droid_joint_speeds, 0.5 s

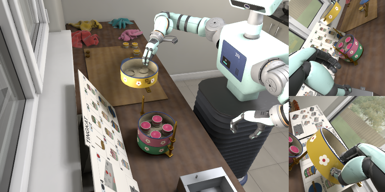R joints 72 67 -45 125 78 -60 54, 498 -76 272, 29 27 -92, 66 64 39, 0, tips 14 42 100, 18 52 107, 5 53 105. L joints -7 69 55 123 148 -115 19, 316 399 274, 6 -6 -100, -70 71 -8, 38, tips 13 -14 104, 18 -65 105, 4 -65 105. Torso joints 219. Base. Camera 781 778 796, -24 -74 -62, -96 27 5

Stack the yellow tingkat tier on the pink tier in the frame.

[0.30, -0.64, -0.21, -0.44, 0.25, 0.11, -0.59, 1.00, 0.000, 0.000, 0.000, 0.000, 0.000, 0.000, 0.000, 0.000, 0.000, 0.00, 0.00, 0.00, 0.00, 0.00, 0.00, 0.00, 0.53, 0.000, 0.000, 0.000, 0.000, 0.000, 0.000, 0.000, 0.000, 0.000, 0.000, 0.000, 0.000, 0.000]
